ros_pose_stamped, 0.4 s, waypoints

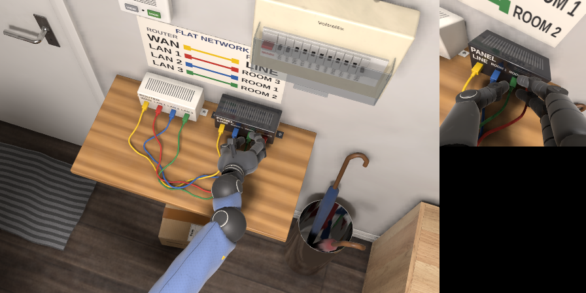R 655 -842 64, 77 -23 -59, -9 -96 27, 13, tips 0 -19 177, 15 17 178, -15 17 178. Base. Camera 34 -766 1432, 40 0 -91, 0 -100 0
pose: {position: {x: 0.6552, y: -0.8417, z: 0.0636}, orientation: {x: 0.892, y: 0.019, z: 0.430, w: 0.141}}
gripper: {position: 0.0133}
thumb: {thumb_x: 0.0000, thumb_y: -0.0187, thumb_z: 0.1768}
index: {index_x: 0.0152, index_y: 0.0171, index_z: 0.1780}
middle: {middle_x: -0.0152, middle_y: 0.0172, middle_z: 0.1784}
base: {forward: 0.0000, left: 0.0000, turn_left: 0.000}

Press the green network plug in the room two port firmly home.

pose: {position: {x: 0.6240, y: -0.8314, z: 0.1150}, orientation: {x: 0.892, y: 0.019, z: 0.430, w: 0.140}}
gripper: {position: 0.0472}
thumb: {thumb_x: 0.0000, thumb_y: -0.0390, thumb_z: 0.1768}
index: {index_x: 0.0152, index_y: 0.0371, index_z: 0.1780}
middle: {middle_x: -0.0152, middle_y: 0.0375, middle_z: 0.1784}
